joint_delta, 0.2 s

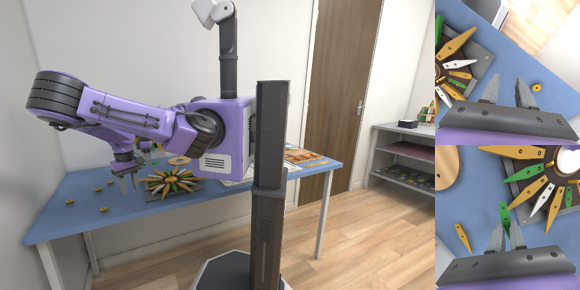R joints 93 29 79 94 -58 -96 58, 507 -74 66, 0 0 -100, -58 81 0, 15. L joints 126 46 44 126 -60 -72 65, 398 176 68, 0 0 -100, 38 92 0, 35. Torso joints 628. Base. Camera -176 722 455, 34 -89 -29, -94 -35 -2

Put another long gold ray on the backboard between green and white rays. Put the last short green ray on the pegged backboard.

R508442502536502501562485 L517518472456521494554500 T497 B500500500
